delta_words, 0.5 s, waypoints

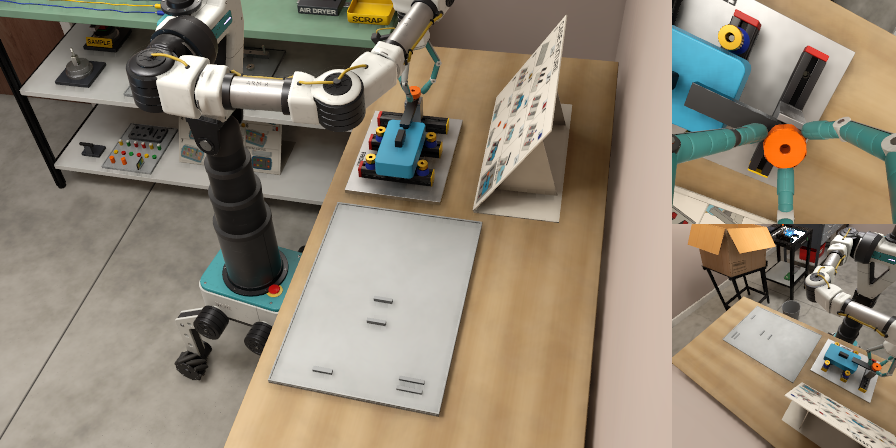R 71 1247 1612, 0 100 1, 35 0 94, 35, tips 0 -23 199, 22 12 199, -20 14 199. Base. Camera 1375, -7 72 69, 100 9 0

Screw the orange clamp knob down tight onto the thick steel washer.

R right 0 tipaway 0 open 20t500489500i508505500m491504500 B500500500
